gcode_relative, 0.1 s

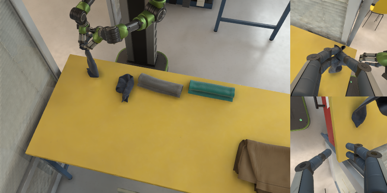R 290 -262 893, 43 0 -91, 91 0 43, 33, tips 0 -26 145, 12 25 147, -12 25 146. L 436 -162 1091, 25 -73 -64, -95 -32 0, 0, tips 0 6 145, 12 -7 147, -12 -6 147. Base. Camera 1323 444 2328, -45 -14 -88, -24 97 -3

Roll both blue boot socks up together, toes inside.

T1 G91 G1 X0.0 Y0.0 Z0.0 A0.0 B0.0 C0.0 S33.5
T2 G91 G1 X-3.0 Y4.1 Z-5.6 A0.1 B0.0 C1.3 S0.0
